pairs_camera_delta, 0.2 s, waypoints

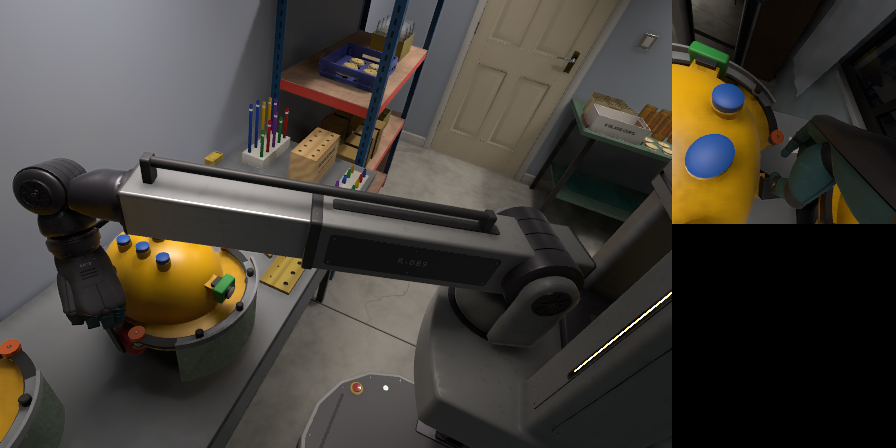R -376 146 624, -32 59 74, 55 75 -37, 9, tips 16 31 121, 15 73 123, 7 36 86, -9 31 78, -18 32 70. Base. Camera 782, 18 -74 -65

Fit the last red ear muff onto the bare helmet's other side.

position x=+2 y=-7 z=-7 rotation rx=-0.5 ry=+0.2 rz=-0.3 grip=-3 thumb thumb_x=+1 thumb_y=+1 thumb_z=+0 index index_x=+0 index_y=+0 index_z=+0 middle middle_x=+0 middle_y=+0 middle_z=+0 ring ring_x=+0 ring_y=+0 ring_z=-1 little little_x=+1 little_y=+0 little_z=+0 | base forward=+0 left=+0 turn_left=+0.0
